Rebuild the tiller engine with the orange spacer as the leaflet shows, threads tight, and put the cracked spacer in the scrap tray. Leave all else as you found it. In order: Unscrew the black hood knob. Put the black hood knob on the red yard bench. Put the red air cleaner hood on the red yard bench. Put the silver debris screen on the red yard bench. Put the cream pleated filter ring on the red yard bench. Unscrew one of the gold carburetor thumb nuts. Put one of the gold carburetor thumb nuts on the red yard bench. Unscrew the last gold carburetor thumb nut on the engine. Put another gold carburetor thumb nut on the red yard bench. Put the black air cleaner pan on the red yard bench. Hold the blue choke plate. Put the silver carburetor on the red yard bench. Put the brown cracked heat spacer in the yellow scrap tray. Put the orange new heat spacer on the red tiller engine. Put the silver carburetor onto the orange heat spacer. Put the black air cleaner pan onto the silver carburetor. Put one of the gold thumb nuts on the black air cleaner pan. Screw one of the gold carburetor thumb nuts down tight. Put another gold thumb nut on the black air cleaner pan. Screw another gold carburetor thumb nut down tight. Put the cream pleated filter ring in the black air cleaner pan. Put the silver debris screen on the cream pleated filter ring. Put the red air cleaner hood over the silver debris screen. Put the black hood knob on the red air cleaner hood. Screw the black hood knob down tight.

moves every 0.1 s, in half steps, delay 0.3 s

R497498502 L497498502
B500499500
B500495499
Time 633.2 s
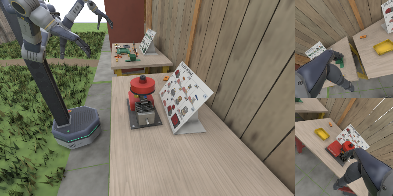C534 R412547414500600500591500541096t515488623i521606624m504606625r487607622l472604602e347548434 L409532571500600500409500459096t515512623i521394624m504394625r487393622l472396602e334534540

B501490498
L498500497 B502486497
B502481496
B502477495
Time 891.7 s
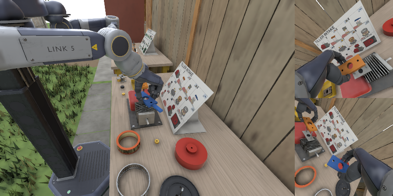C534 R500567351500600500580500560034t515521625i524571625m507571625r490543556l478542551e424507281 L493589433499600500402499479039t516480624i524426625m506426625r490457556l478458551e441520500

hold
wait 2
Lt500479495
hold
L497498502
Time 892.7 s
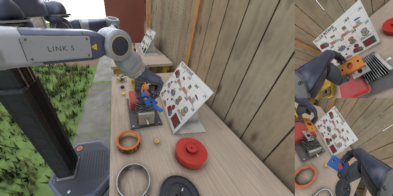C534 R500567352500600500580500560034t515521625i524571625m507571625r490543556l478542551e424507281 L493591433500600500402500479039t514480624i524426625m506426625r490457556l478458551e441521500

L499500503492498498500
L497506502
L497510502
L498508501499500498500
hold
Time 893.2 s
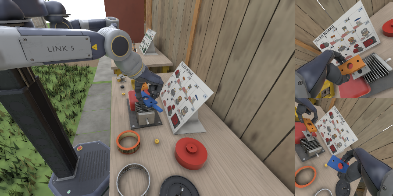C534 R500567351500600500580500560034t515521625i524571625m507571625r490543556l478542551e424507281 L493591433501600497402500479039t514480624i524426625m506426625r490457556l478458551e440522502

L497500502t503479495
hold
hold
hold
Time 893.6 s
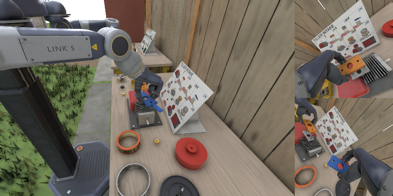C534 R500567351500600500580500560034t515521625i524571625m507571625r490543556l478542551e424507281 L493593433501600496402500478039t514480624i524426625m506426625r490457556l478458551e440523502

Rt501522494 L498500501
L498502501e502496499
L498502501
L498500501
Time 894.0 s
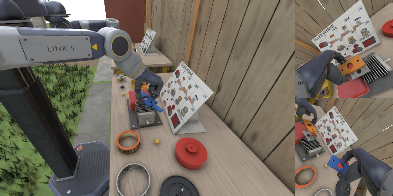C534 R500567352500600500580500560034t515521625i524571625m507571625r490543556l478542551e424507281 L493593433501600496402500478039t515480624i524426625m506426625r490457556l478458551e440523502

hold
hold
L497510502
L497522502
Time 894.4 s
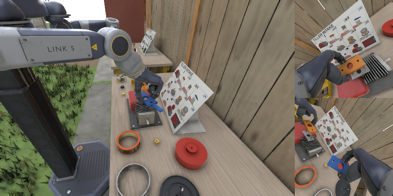C534 R500567352500600500580500560034t515521624i524571625m507571625r490543556l478542551e424508282 L493593433501600496402500479039t515480624i524426625m506426625r490457556l478458551e440523502

L498536501
L498548501e505526490
L497554502e503530491
L498558501e502534492
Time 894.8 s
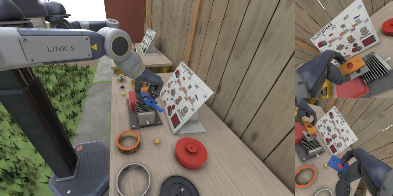C534 R500567351500600500580500560034t515521624i524571625m507571625r490543556l478542551e424508282 L493597433501600496402500479039t515480624i524426625m506426625r490457556l478458551e440525502

L498548501e502528492
L497536502e500524493
L497524502e500516496
L497516502t501484497i499508499m499507499
